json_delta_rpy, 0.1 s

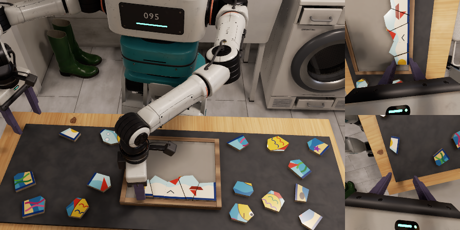R 461 -330 84, 0 0 -100, 97 -25 0, 77. L 602 64 52, 0 0 -100, 97 26 0, 47. Base. Camera 1047 241 916, -63 -12 -76, -19 98 0

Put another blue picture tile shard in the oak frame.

{"left": {"position": {"x": -0.1, "y": 0.2, "z": -1.5}, "grip": 0.29}}
